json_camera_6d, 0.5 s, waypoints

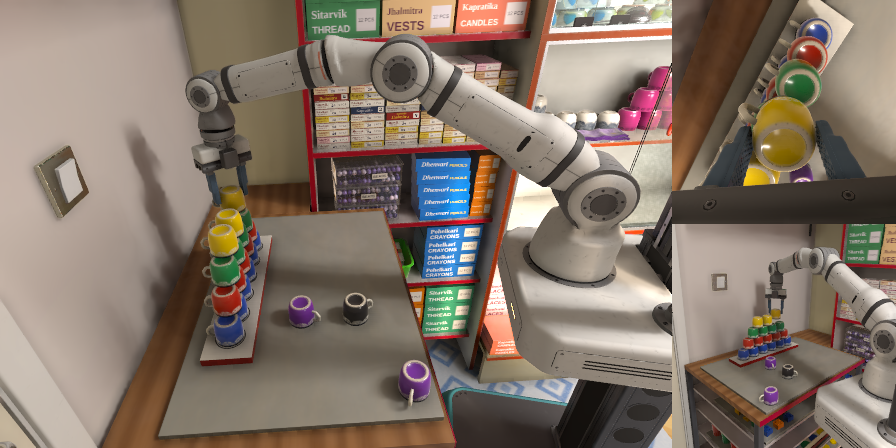R -237 -68 881, 4 85 53, 79 -35 51, 55. Base. Camera 1441, -4 -85 -53
{"arm": {"position": [-0.237, -0.068, 0.881], "rotation": [-0.618, -0.396, 0.680, 0.786, -0.354, 0.507], "gripper": 0.055}, "base": [0.000, 0.000, 0.000]}

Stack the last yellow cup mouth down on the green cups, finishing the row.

{"arm": {"position": [-0.237, -0.050, 0.892], "rotation": [-0.618, -0.395, 0.679, 0.785, -0.355, 0.508], "gripper": 0.044}, "base": [0.000, 0.000, 0.000]}
